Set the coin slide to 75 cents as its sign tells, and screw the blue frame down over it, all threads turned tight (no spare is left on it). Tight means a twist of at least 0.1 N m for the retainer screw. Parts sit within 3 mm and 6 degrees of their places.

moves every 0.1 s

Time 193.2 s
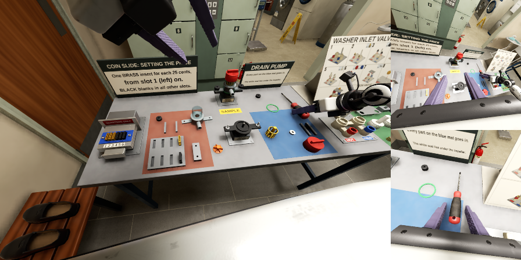C551 R626611368492580559599500514058e636536256 L501526322537566565587451501053e404482256 E487552

hold
R500495499
R500487497
R500479495
R501476493
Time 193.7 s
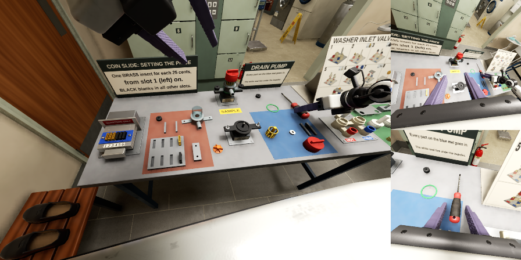C551 R626606367492580559599500514058e637536254 L501526322537566565587451501053e404482256 E487552

R501475492
R502475491
R501474490
R502472488e502501487
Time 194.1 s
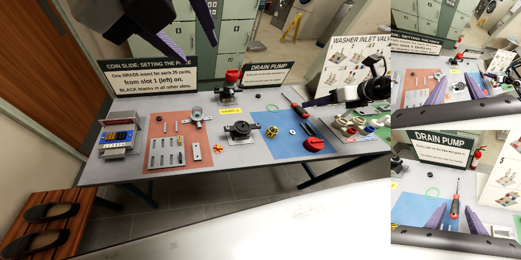C551 R627595363492580559599500514058e637535248 L501526322537566565587451501053e404482256 E487552

R502470486e501503486
R502469485e501503486
R501472486
R501477489
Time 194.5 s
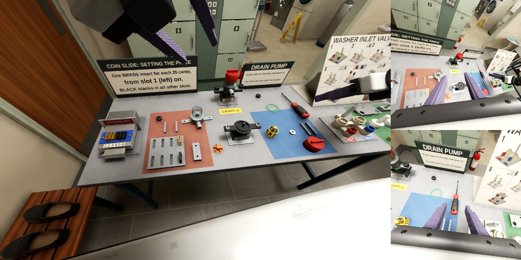C551 R628582357492580559599500514058e638535242 L501526322537566565587451501053e404482257 E487552

R501486493
R500494498
R500499500
hold
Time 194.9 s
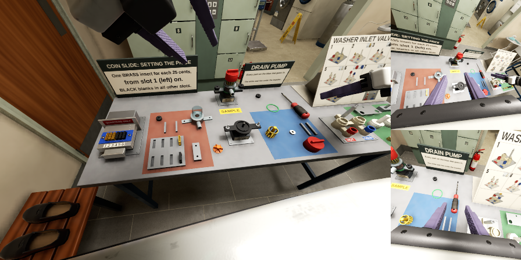C551 R628578355492580559599500514058e638535241 L501526322537566565587451501053e404482256 E487552

hold
hold
hold
hold
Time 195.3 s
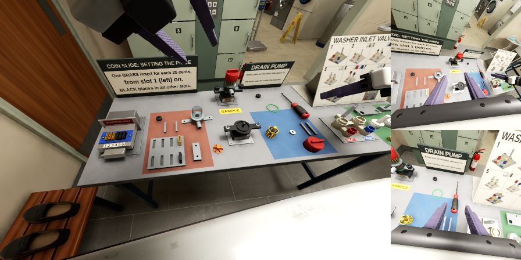C551 R628578355492580559599500514058e638535241 L501526322537566566587451501053e404482256 E487552

hold
hold
hold
hold
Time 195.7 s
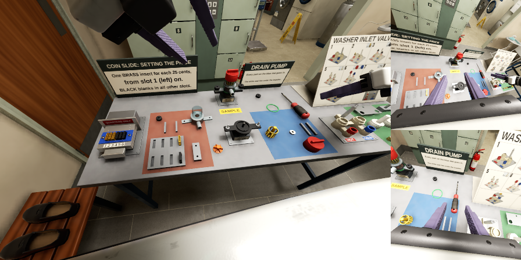C551 R628578355492580559599500514058e638535241 L501526322537566566587451501053e404482256 E487552

done
